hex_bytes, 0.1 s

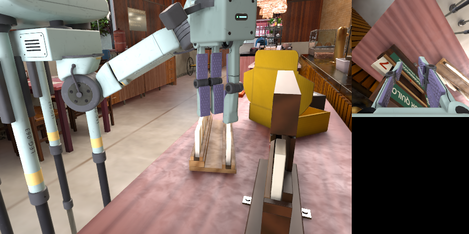R 63 91 338, 1 100 0, -43 1 90, 38. Base. Camera 1116, -1 30 95, 100 4 0

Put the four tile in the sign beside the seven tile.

7AA8BA8288037FE98BAF0800800800
